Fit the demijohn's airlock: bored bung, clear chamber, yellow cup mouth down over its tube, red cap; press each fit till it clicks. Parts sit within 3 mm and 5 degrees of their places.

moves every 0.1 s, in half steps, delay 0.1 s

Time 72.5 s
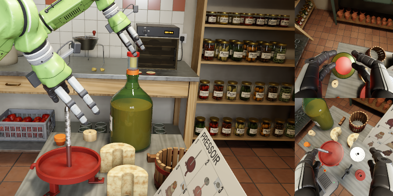C518 R458564424534585540567508426126t518426647i518574647m482574647r482426647e375557392 L493543525557581514525500403036t518526646i518474646m482472647r482528647e390527499

L497496498
L497494498m500537485
Le504502500
Lr500462485
Lm500537484
hold
Lr500462484
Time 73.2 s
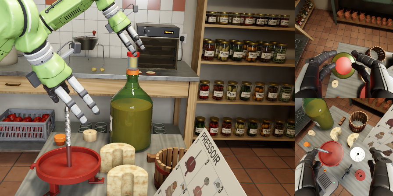C518 R458564424534585540567508426126t518426647i518574647m482574647r482426647e376557392 L493543525557581514525500403036t518526646i518474646m482472647r482528647e390528499

L497494498
L497492498
Lm500538484
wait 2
L495498497t500505500i500495500m500534485r500466485
L495502497t500510500i500490500m500528488r500471487
Lt500515500i500485500m500521491r500478490
Lt500516500i500483500m500514494r500485494
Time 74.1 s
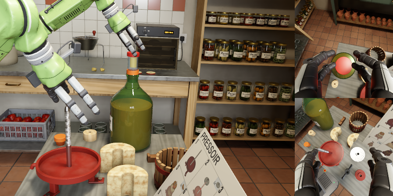C518 R458564424534585540567508426126t518426647i518574647m482574647r482426647e376557392 L493543525557581515525500403049t518533646i518468647m482472646r482529646e390528499

Lm500511495r500489495
Lm500508497r500492497
Lm500504498r500495498
Lm500501499r500498499
Lm500498500r500501500
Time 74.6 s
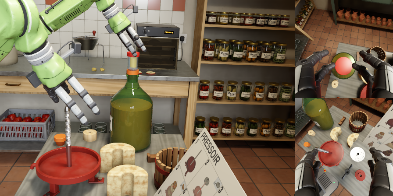C518 R458564424534585540567508426126t518426647i518574647m482574647r482426647e376557392 L493543525557581515525500403077t518547646i518453647m482470645r482530645e390528499

Lm500495500r500504500
Lm500492501r500507501
Lm500488501r500511501
L498500499m500488501r500512501
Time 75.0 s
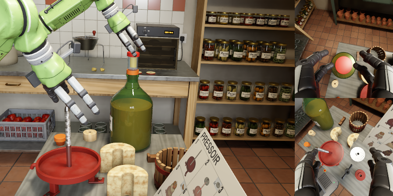C518 R458564424534585540567508426126t518426647i518574647m482574647r482426647e376557392 L492543525557581515525500403077t518547646i518453647m482464645r482535645e390528499

Lm500491501r500510501
L498500499
L498500499
hold
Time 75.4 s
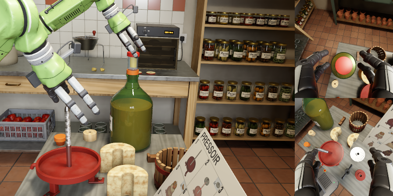C518 R458564424534585540567508426126t518426647i518574647m482574647r482426647e376557392 L492543525557581515525500403077t518547646i518453647m482454647r482546647e390528499

hold
hold
L484486496
L468472491
L442464484
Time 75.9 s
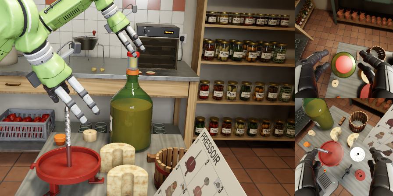C518 R458564424534585540567508426126t518426647i518574647m482574647r482426647e376557392 L491542524557581514525500403077t518547646i518453647m482454647r482547647e389528499

L419464478
L404466474
Re503498499 L406468475e452518487
Re503496499 L424476481e470520492
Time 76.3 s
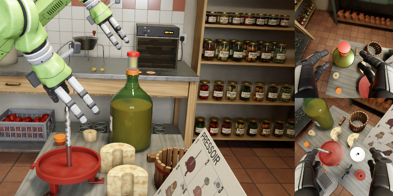C518 R458564424534585540567508426126t518426647i518574647m482574647r482426647e376557392 L475535520558580515525500403077t518547646i518453647m482454647r482547647e380530496

Re502496501 L450484486e486514497
L476492494e496504500
Re500498500 L490498497e502500501
hold
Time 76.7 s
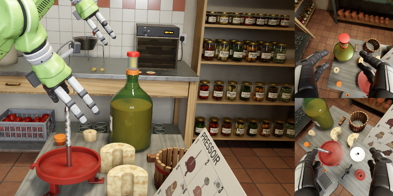C518 R458564424534585540567508426126t518426647i518574647m482574647r482426647e376557392 L466532518558580515524500403077t518547646i518453647m482454647r482547647e374534495

hold
hold
hold
L497496498
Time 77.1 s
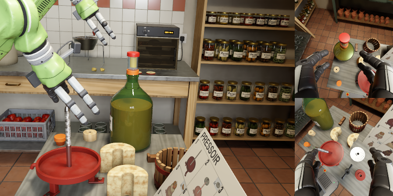C518 R458564424534585540567508426126t518426647i518574647m482574647r482426647e375557392 L466532518557581515525500403077t518547646i518453647m482454647r482547647e375534495

hold
hold
hold
hold
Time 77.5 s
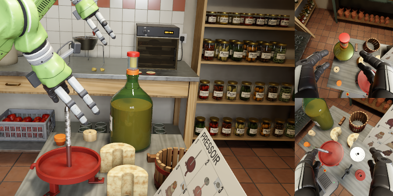C518 R458564424534585540567508426126t518426647i518574647m482574647r482426647e375557392 L466532518557581515525500403077t518547646i518453647m482454647r482547647e375534495

hold
hold
hold
hold
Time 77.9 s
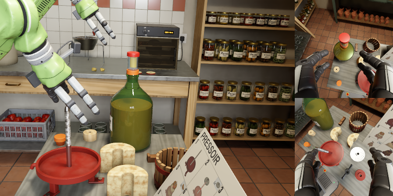C518 R458564424534585540567508426126t518426647i518574647m482574647r482426647e375557392 L465532518557581515525500403077t518547646i518453647m482454647r482547647e375534495

hold
hold
hold
hold
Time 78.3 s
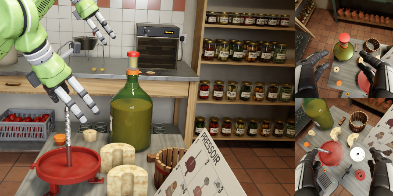C518 R458564424534585540567508426126t518426647i518574647m482574647r482426647e375557392 L465532518557581515525500403077t518547646i518453647m482454647r482547647e375534495

done
